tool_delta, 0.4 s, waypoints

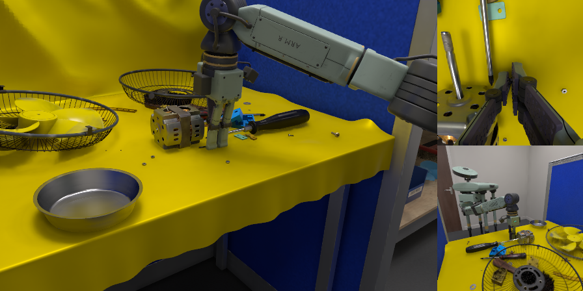R 3 288 745, -3 100 5, 54 6 -84, 4. Camera 307, 1 38 93, 100 -3 0

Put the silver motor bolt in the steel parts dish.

R500505479509500500496
